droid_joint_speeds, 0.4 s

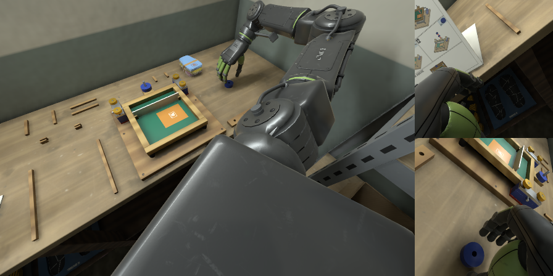R joints 47 99 -61 66 138 -87 -103, 285 -605 844, 0 0 -100, 39 92 -1, 54, tips 15 12 124, 21 81 126, 4 82 126, -12 81 121, -28 84 109. L joints -15 52 36 133 74 -89 -4, 330 356 849, 0 0 -100, -91 42 0, 96, tips 15 12 123, 21 -106 124, 4 -106 125, -13 -107 122, -28 -104 102. Torso joints 304. Base. Head -57 57. Camera 57 -60 1259, 29 -45 -84, -84 -54 0

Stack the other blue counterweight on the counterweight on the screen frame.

[-0.01, 0.00, -0.02, 0.01, 0.01, 0.03, 0.00, 0.43, 0.000, 0.000, 0.000, 0.000, 0.000, 0.000, 0.000, 0.000, 0.000, 0.000, 0.000, 0.000, 0.000, 0.000, 0.000, 0.00, 0.00, 0.00, 0.00, 0.00, 0.00, 0.00, 0.00, 0.000, 0.000, 0.000, 0.000, 0.000, 0.000, 0.000, 0.000, 0.000, 0.000, 0.000, 0.000, 0.000, 0.000, 0.000, 0.000, 0.000, 0.000, 0.000, 0.00, 0.00]
